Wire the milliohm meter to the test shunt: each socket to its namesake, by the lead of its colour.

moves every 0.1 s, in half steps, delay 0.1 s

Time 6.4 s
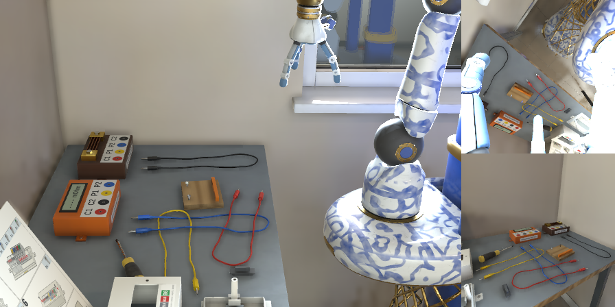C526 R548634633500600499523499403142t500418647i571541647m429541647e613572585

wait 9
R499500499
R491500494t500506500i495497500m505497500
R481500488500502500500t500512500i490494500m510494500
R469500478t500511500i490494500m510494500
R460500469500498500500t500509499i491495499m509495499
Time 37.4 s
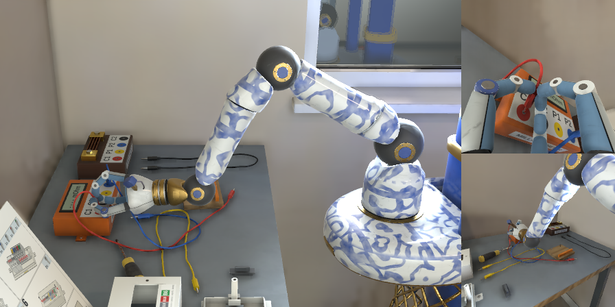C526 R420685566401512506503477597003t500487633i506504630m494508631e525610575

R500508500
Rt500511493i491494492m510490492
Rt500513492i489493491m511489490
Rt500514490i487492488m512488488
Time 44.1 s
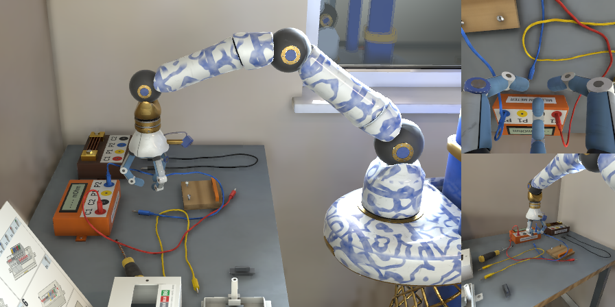C526 R453687582500600500460500408030t500477632i520512633m480511633e531602582

R511552508500434500500
R504544504500444500500
R501534501500460500500
R503526500500476500500
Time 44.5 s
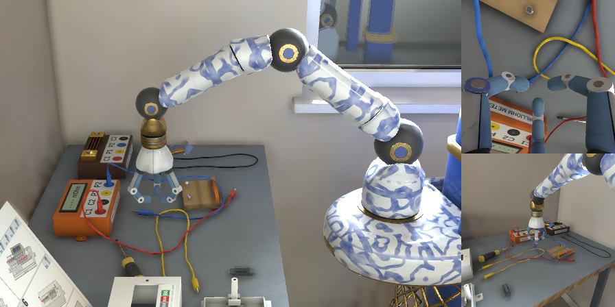C526 R455698583500600500507500400030t500477632i520512633m480511633e530604587

R501514501501490501500
hold
R500500500500500500500
hold
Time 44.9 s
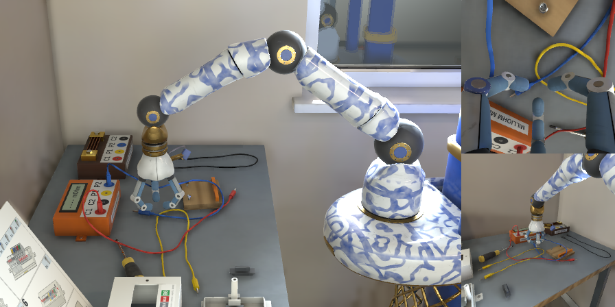C526 R456701583500600500519500402030t500477632i520512633m480511633e529605587

R496500499500504500500
R475502500500528500500
R455508501500552500500
R460518501500562500500
R480528500500556500500
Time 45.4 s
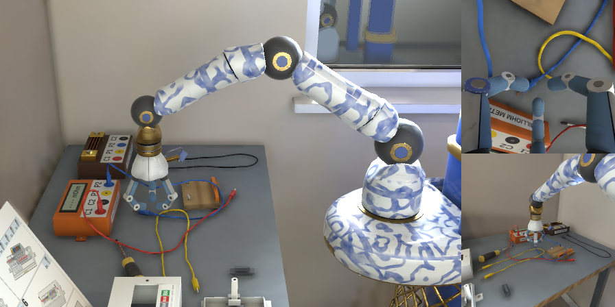C526 R451702584500600500500500400030t500477632i520512633m480511633e526609586

R496530501499534501500
R500530500
R503520500501502501500
R506510500
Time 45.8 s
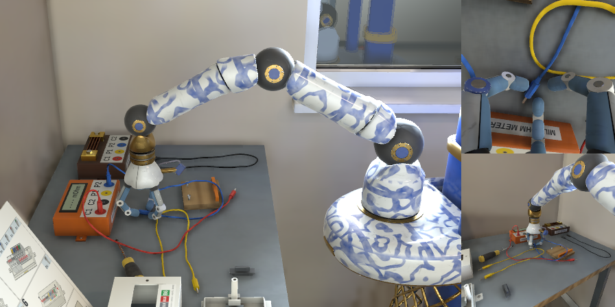C526 R448708583500600499473499404030t500477632i520512633m480511633e523614584

R507504498
R510506498
hold
R504506499t500499501
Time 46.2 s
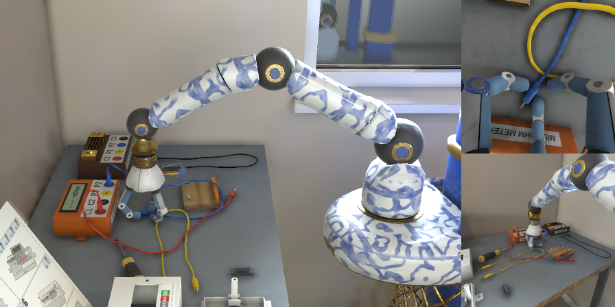C526 R449709583500600500473500404029t500478632i519511632m480511632e523613584

hold
Rm499501501
Ri502501502
Rt500502501i499499501m501500501
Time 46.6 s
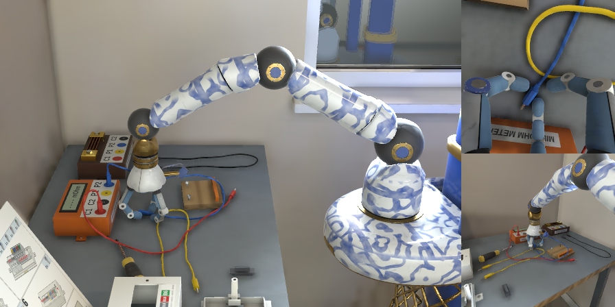C526 R450709583500600500473500404028t500478632i519511632m480511632e524613584

Rt500504501i497498501m504498501
hold
Rt500504501i497498501m504498501
Ri496498501m504498501
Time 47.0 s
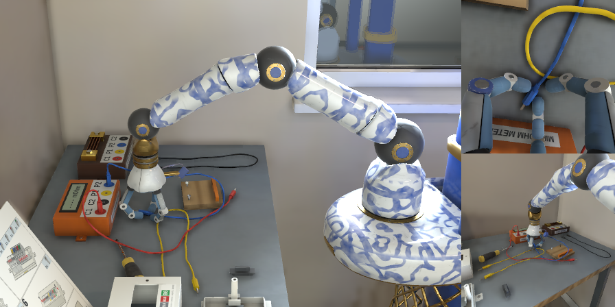C526 R450709583500600500473500404022t500481632i517510632m483510632e524613584

Rt500503500m504498500
Rt500498500i496498500m502499500
Ri496497500m499500500
hold
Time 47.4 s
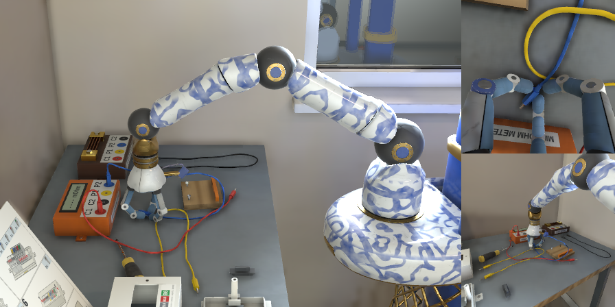C526 R450709583500600500473500404016t500483632i513508632m487508632e524613584

Ri497498501
Ri497498501
Ri497498501
Ri497498501
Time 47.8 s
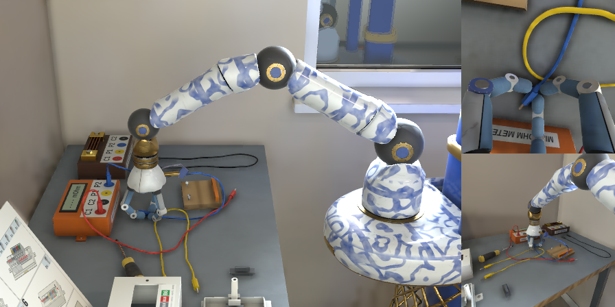C526 R450709583500600500473500404014t500482632i510506632m486508632e524613584

Rt500501500i499499500m501500500
Rt500504498i496498497m505498497
Rt500507497i493496495m508496495
Rt500507497i493496495m508495495
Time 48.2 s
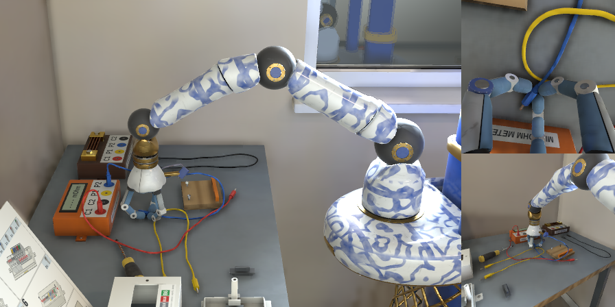C526 R450709583500600500473500404012t500482631i507505631m487508631e524613584

R500504500
Rt500505498i496496497
R501502499i496496497m504496498
Rt500505498
Ri495496497m505496498
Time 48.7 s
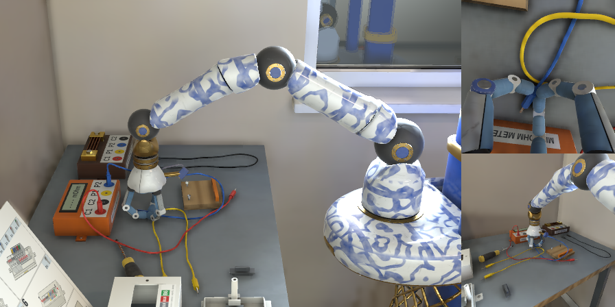C526 R450709583500600500473500404005t500485630i504503629m491506629e524613584

R500502500
hold
R500502500
R500494500t500506498i495496496m505496497
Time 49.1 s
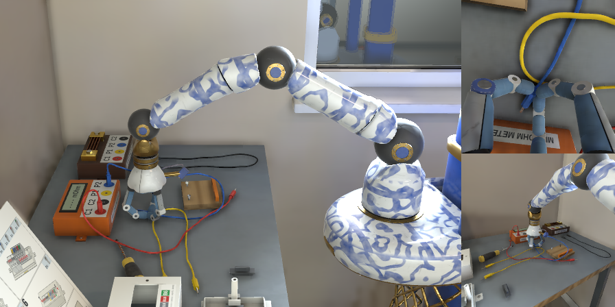C526 R450709583500600500473500404004t500485631i504503630m491506630e524612584

R500484500
R500472500i496497497m504496498
R500466500t500505498i497497497m503497498
R500476500
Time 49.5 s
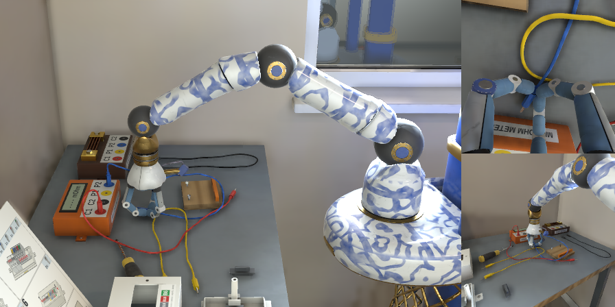C526 R450706583500600500473500404004t500485632i504503631m492507630e524611584

R500490500i496497497m504496498
hold
hold
R501478496t500508496i493495494m507494495
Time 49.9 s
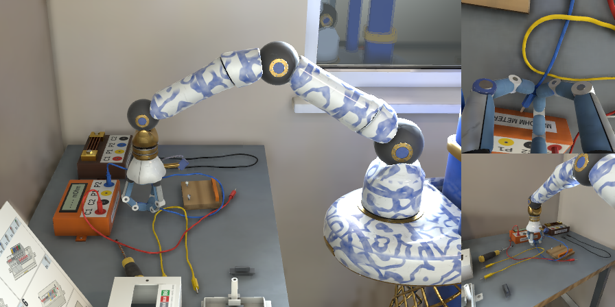C526 R450703583500600500473500404004t500485632i504503631m492507631e525610584

R500454489t500510494i490493491m510493492
R503426477500516500500
R504408465500532500500t500510494
R506406436500544500500i489493491m510492492
